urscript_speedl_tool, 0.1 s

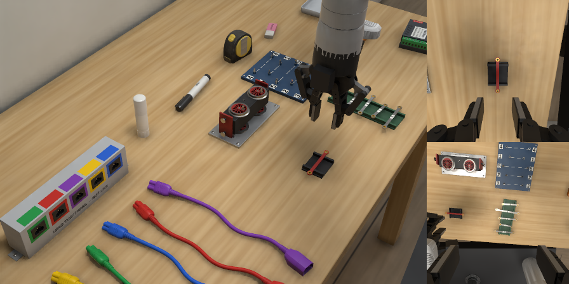R 241 441 984, 0 100 0, 50 0 87, 85. L 200 648 801, 0 100 0, 82 0 -57, 34. Camera 1584, 0 67 74, 100 0 0

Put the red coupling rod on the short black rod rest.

halt
